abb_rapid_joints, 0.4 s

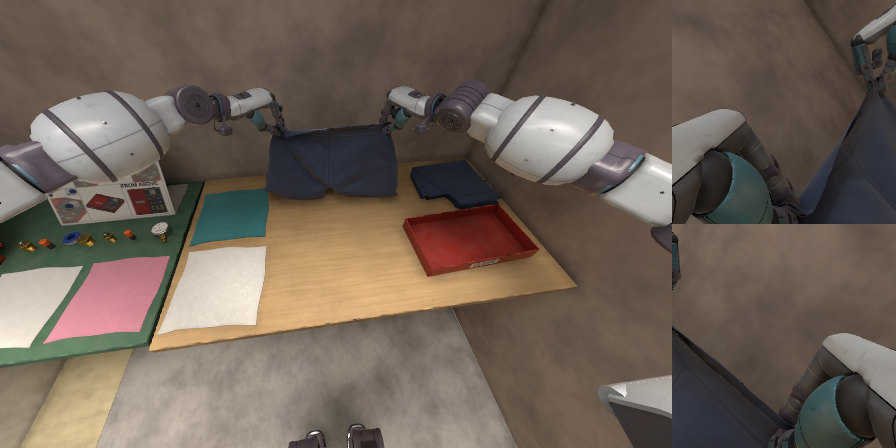R joints 81 59 -66 102 50 -30 29, 841 -244 337, 48 22 -85, 77 36 53, 0, tips 21 46 154, 25 65 155, 9 56 79. L joints 94 46 -80 89 98 -22 -18, 866 87 335, 36 -39 -85, -55 65 -53, 0, tips 19 -45 154, 29 -62 155, 6 -62 155. Torso joints 524. Base. Camera 158 -9 694, 64 -7 -77, -12 -99 0
T_ROB_R: MoveAbsJ [81.2,59.3,-65.5,101.8,50.5,-29.5,29.4], vmax, fine, tool0;
T_ROB_R: g_MoveTo 0.0;
T_ROB_R: Set_thumb [21.2,45.8,153.8];
T_ROB_R: Set_index [24.9,65.1,155.2];
T_ROB_R: Set_middle [8.6,55.8,78.6];
T_ROB_L: MoveAbsJ [93.8,46.2,-80.2,89.1,97.7,-22.3,-18.5], vmax, fine, tool0;
T_ROB_L: g_MoveTo 0.0;
T_ROB_L: Set_thumb [18.8,-45.0,153.8];
T_ROB_L: Set_index [29.2,-61.5,154.5];
T_ROB_L: Set_middle [6.4,-62.0,155.2];
Set_torso [524.4];
Set_base [0.0,0.0,0.0];

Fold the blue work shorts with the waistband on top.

T_ROB_R: MoveAbsJ [79.6,63.0,-68.5,105.7,55.7,-27.1,25.0], vmax, fine, tool0;
T_ROB_R: Set_thumb [25.1,78.7,139.9];
T_ROB_R: Set_index [31.6,32.7,139.7];
T_ROB_R: Set_middle [8.7,54.9,79.4];
T_ROB_L: MoveAbsJ [92.4,49.4,-82.6,94.5,94.8,-22.6,-16.2], vmax, fine, tool0;
T_ROB_L: Set_thumb [25.4,-78.5,139.3];
T_ROB_L: Set_index [28.5,-40.4,144.2];
T_ROB_L: Set_middle [6.9,-50.9,149.0];
Set_base [-0.1,-0.1,0.0];
